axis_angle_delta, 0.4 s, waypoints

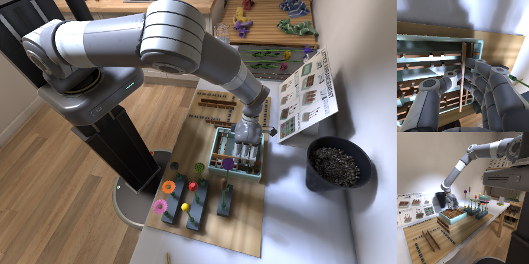R 537 238 97, 14 -33 -93, 37 -86 36, 0, tips 0 -13 176, 30 11 178, 0 11 178, -30 11 178. Base. Camera 682 -148 835, -42 42 -80, 79 60 -10

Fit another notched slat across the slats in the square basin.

position: 0.0 0.0 -0.4; rotation: 0.16 -0.08 -0.98 0.5; gripper: 0.0; thumb: 0.0 0.9 -0.3; index: 0.0 -0.5 -0.2; middle: 0.0 -0.6 -0.2; ring: 0.0 -0.5 -0.2
base: 0.0 0.0 0.0
